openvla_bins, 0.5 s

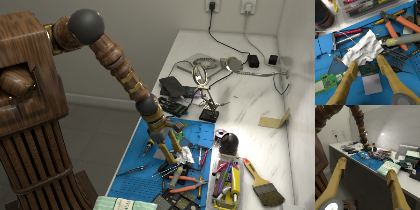R -407 147 703, 85 -22 47, 47 70 -53, 100. L 58 168 998, 43 82 36, -35 53 -78, 47. Camera 1499, -2 -81 -58

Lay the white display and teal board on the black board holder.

128 128 128 128 128 128 255 128 128 128 128 128 128 92
